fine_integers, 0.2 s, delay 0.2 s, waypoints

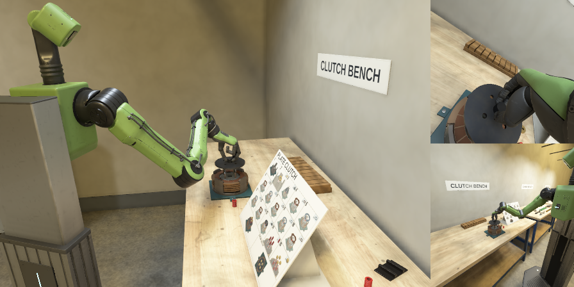R 485 -443 150, 4 -4 -100, 31 -95 5, 15, tips 15 30 124, 24 60 126, 7 61 126, -10 43 56. Base. Camera -738 -783 646, 90 30 -32, 30 -95 -5
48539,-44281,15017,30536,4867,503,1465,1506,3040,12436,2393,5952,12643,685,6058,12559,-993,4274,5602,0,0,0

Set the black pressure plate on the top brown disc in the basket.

48554,-43853,14828,30579,4919,503,30,1757,4435,12032,2207,5039,12352,666,5596,12385,-987,4152,5709,3,0,1
